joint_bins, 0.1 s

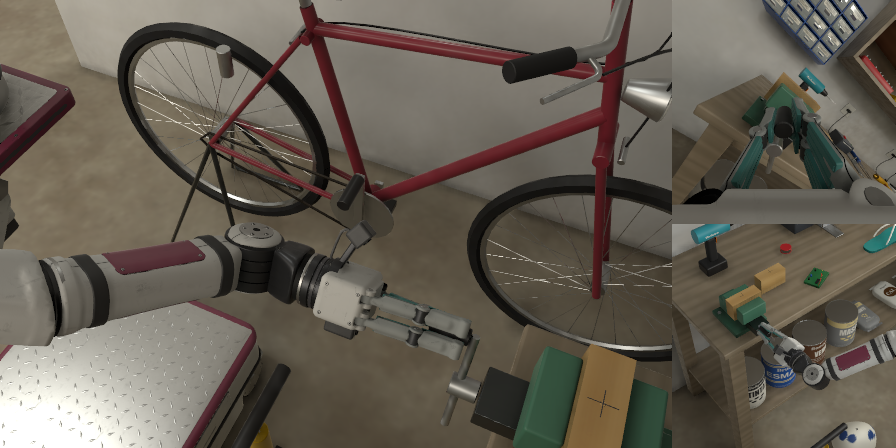R joints 138 99 60 101 -32 -62 80, 160 -716 978, 3 -100 0, -76 -2 65, 18. Torso joints 530. Camera -187 -741 1589, 55 26 -79, 42 -91 0

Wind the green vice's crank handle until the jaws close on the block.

128 128 128 128 128 127 128 116 128
